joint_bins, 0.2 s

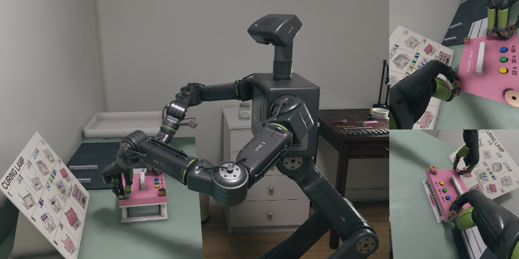R joints 80 27 -86 109 57 -63 43, 455 28 105, 0 0 -100, 71 70 0, 16, tips 15 31 124, 23 61 125, 6 63 125, -10 42 56, -22 42 51. L joints 63 46 -56 88 77 -66 -11, 564 202 105, 0 0 -100, -70 71 0, 17, tips 15 -30 124, 24 -62 126, 6 -61 125, -10 -42 56, -22 -42 51. Torso joints 385. Base. Camera 358 1273 661, -2 -95 -31, -100 3 -2

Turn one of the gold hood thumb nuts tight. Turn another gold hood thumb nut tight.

125 111 128 134 94 76 211 3 128 128 128 128 128 128 128 128 128 128 128 128 128 128 128 136 113 132 88 172 99 30 4 128 130 128 128 126 128 128 127 128 128 128 128 128 128 128 128 128 128 128
